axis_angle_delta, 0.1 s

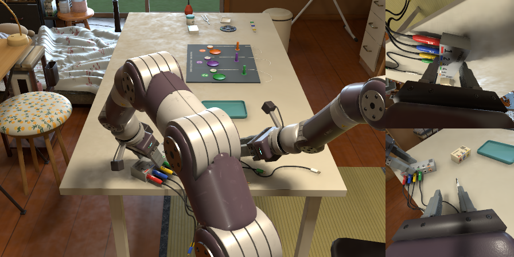R 557 221 831, 41 74 -53, 88 -48 0, 40. L 513 454 796, 45 -20 -87, 41 91 0, 50. Camera -361 181 1500, 82 15 -56, 18 -98 0

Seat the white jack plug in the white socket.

right position: 1.0 -2.8 -0.3; rotation: -0.40 0.28 -0.87 1.0
left position: 0.0 0.0 -0.2; rotation: 0.84 -0.38 0.38 0.3; gripper: 4.0
